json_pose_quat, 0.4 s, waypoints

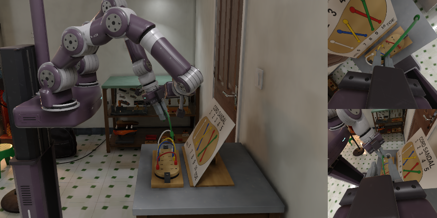R 465 -160 1182, -19 89 -42, 97 22 2, 34. L 433 -24 1060, 39 -8 -92, -72 -64 -25, 12. Base. Camera 428 -1221 1433, 0 96 -27, 100 -1 -1
{"right": {"position": [0.465, -0.160, 1.182], "rotation": [0.414, -0.521, -0.662, -0.343], "gripper": 0.034}, "left": {"position": [0.433, -0.024, 1.060], "rotation": [0.051, -0.885, 0.420, -0.196], "gripper": 0.012}, "base": [0.000, 0.000, 0.000]}

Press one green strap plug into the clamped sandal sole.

{"right": {"position": [0.473, -0.168, 1.163], "rotation": [0.319, -0.512, -0.737, -0.305]}, "left": {"position": [0.412, -0.030, 1.062], "rotation": [-0.072, -0.887, 0.403, -0.213], "gripper": 0.000}}
